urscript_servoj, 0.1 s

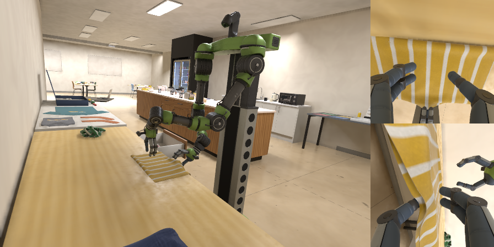R joints -63 -15 90 -41 -61 79, 406 9 809, 98 0 -18, 18 0 98, 24, tips 0 -20 145, 12 21 146, -12 21 146. L joints -16 23 78 38 -89 109, 588 9 892, 0 0 -100, 0 -100 0, 57, tips 0 37 146, 12 -36 147, -12 -37 146. Torso joints 675. Base. Camera 1032 1049 1309, -53 -82 -21, -84 53 7
servoj([-1.0976, -0.2675, 1.5726, -0.7093, -1.0657, 1.3746]) # right
rq_move(207) # right
set_thumb([0.000, -0.020, 0.145]) # right
set_index([0.012, 0.021, 0.146]) # right
set_middle([-0.012, 0.021, 0.146]) # right
servoj([-0.2728, 0.4016, 1.3661, 0.6625, -1.5471, 1.9073]) # left
rq_move(140) # left
set_thumb([0.000, 0.037, 0.146]) # left
set_index([0.012, -0.036, 0.147]) # left
set_middle([-0.012, -0.037, 0.146]) # left
set_torso([0.675])
set_base([0.000, 0.000, 0.0000])

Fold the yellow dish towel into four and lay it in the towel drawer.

servoj([-1.1000, -0.2682, 1.5794, -0.7082, -1.0712, 1.3730]) # right
rq_move(225) # right
set_thumb([0.000, -0.013, 0.142]) # right
set_index([0.012, 0.016, 0.145]) # right
set_middle([-0.012, 0.015, 0.145]) # right
rq_move(139) # left
set_index([0.012, -0.037, 0.147]) # left
set_middle([-0.012, -0.036, 0.147]) # left
